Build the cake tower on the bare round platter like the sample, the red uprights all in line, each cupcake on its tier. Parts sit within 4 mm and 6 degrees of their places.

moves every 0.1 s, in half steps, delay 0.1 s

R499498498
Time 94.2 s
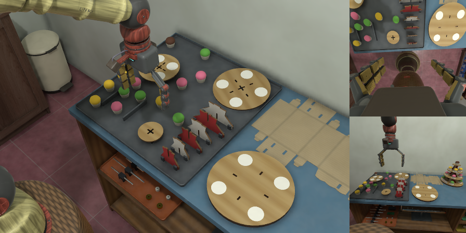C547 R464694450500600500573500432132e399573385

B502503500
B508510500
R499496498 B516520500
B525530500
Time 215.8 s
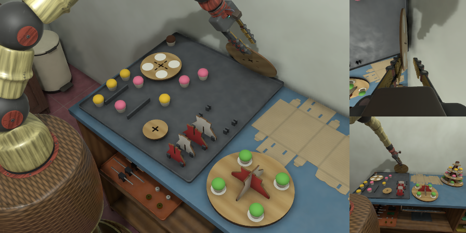C547 R546725541557582500559459569025e437614482

hold
hold
hold
hold
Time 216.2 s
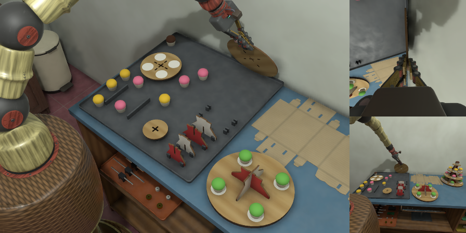C547 R547725541557582500559459569004e437614482

hold
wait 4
R499496496
hold
hold
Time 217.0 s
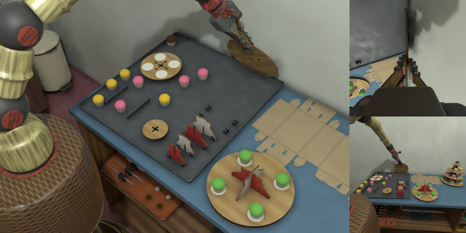C547 R547725541557582500559459569004e437614482

hold
R490486497
R480474498
R467452496
R456438489501498497500
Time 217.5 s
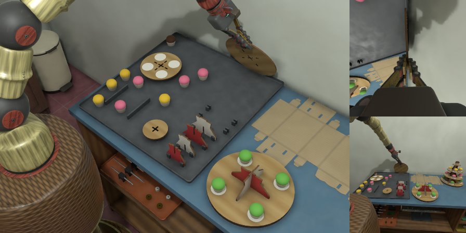C547 R543721541557582500559459570004e434610480

R457442460507496496500
R463464428513494494500
R479492401516492492500
R492512391518490492500
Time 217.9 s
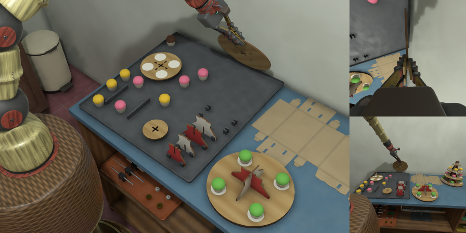C547 R536713528561579509554451568004e425599468

R498522389518488492500
R497524391518488492500
R495520392518490492500
R493520393518490492500
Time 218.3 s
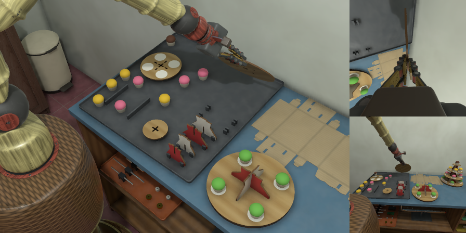C547 R536718506564573525545439565004e419601451

R493520393518490490500
R495522392518490490500
R497520391518490490500
R497520391518490490500
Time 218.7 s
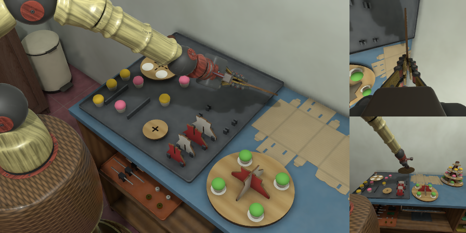C547 R536723484566564540535427559004e412610438

R497520393520490489500
R496520394520490489500
R495518392518490490500
R495518392518490490500
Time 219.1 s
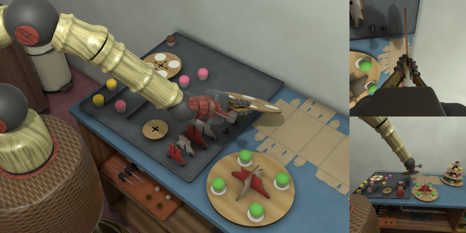C547 R535728461566553553525418551004e416617427

R495518392520490489500
R495520392520490489500
R495520392520490489500
R496518394518490490500
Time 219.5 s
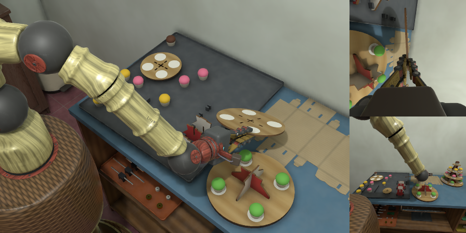C547 R535733439565540565516410540004e424625413

R496518394518490490500
R496518394520490489500
R495520392520490489500
R496520394520490489500
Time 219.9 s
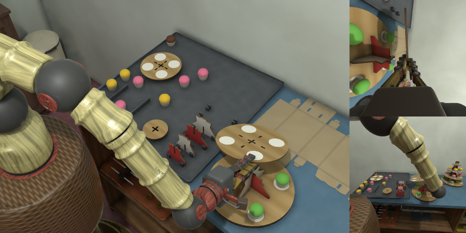C547 R535737416561526575506404529004e432639396

R496518400518490492500
R496516415516492492500e536568425
R496516444511496494500e529548448
R495518474
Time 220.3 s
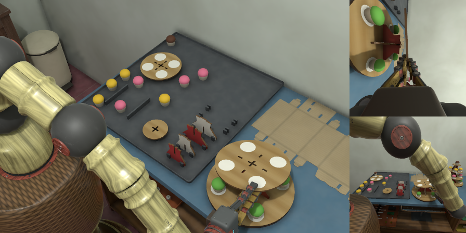C547 R534742398557514581500402518004e438652382

R496512495
hold
hold
R498496501502500499500
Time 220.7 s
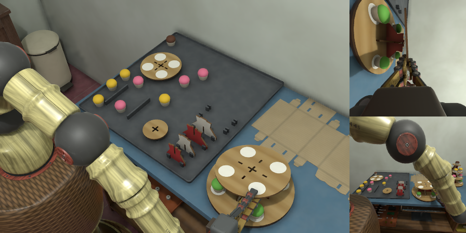C547 R534744398557514581500402518004e439653381

hold
hold
R498498501502498499500
R497504503504498499500
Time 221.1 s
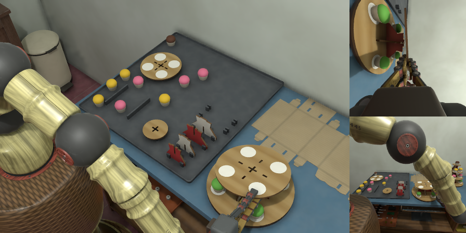C547 R534744398557514581499401517004e439654381

R499506503504498499500
R499506503504498499500
R499504503
R496502501
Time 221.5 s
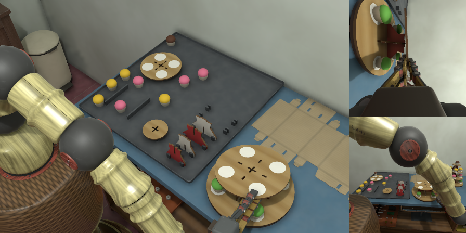C547 R535746399556512582499401515004e440657380

R497500497
R497498491
R498498488
R498498488
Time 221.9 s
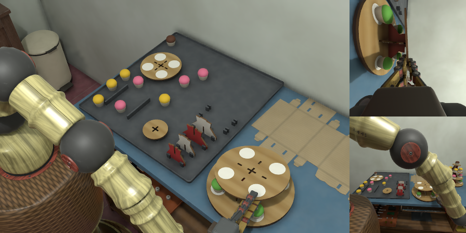C547 R535747397556512582499401515004e441658379

R498500494502502499500
R498504501506502500500
R497510505511502501500
R497516505517500501500
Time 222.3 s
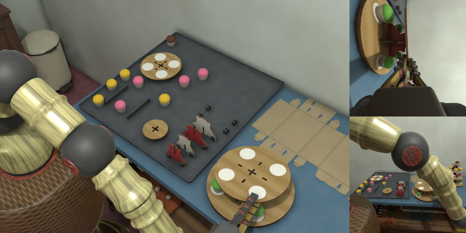C547 R535748397556508582499401511004e441661378

R499516503517500501500
R498516501517500501500
R496512501511502501500
R496506501506502500500
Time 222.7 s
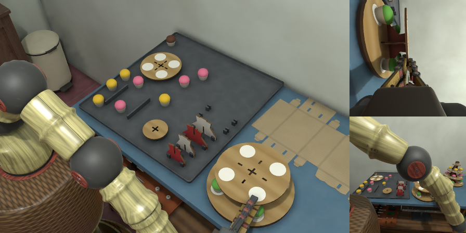C547 R535752397556498583499400498004e444670377

R498502501
hold
R498498501498500501500
hold
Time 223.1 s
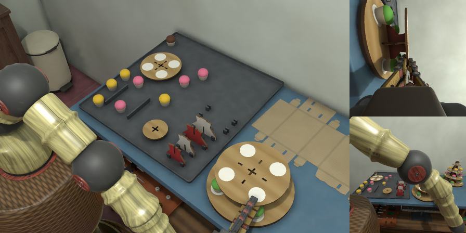C547 R535752397556497583499400496004e444671376

hold
R496490501
R496480501
R497474503493500498500
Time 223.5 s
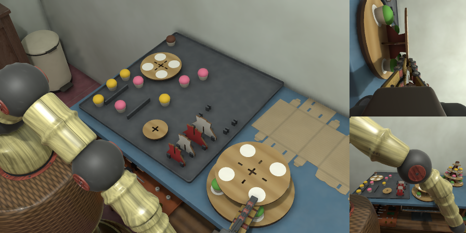C547 R535751397556498583500400497004e444669377

R497476503489500499500
R497478503487498500500
R495480504487498500500
R497478503489500498500
